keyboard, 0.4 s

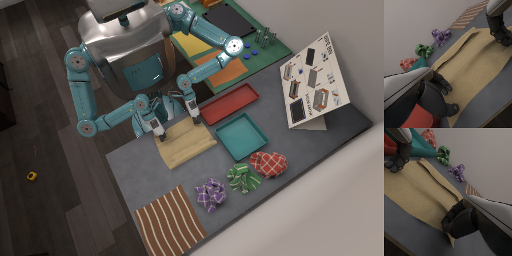R -208 1008 450, 1 100 -2, 50 -3 -87, 0, tips 15 46 121, 21 54 124, 4 53 123. L -43 1005 550, -3 100 4, -50 -5 86, 33, tips 15 -23 124, 21 -71 125, 4 -71 125. Base. Camera 1781, -4 90 44, 100 5 0

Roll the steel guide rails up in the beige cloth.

L> d1 s1 x3 thumb 0 -4 0 index 0 2 0 middle 0 2 0
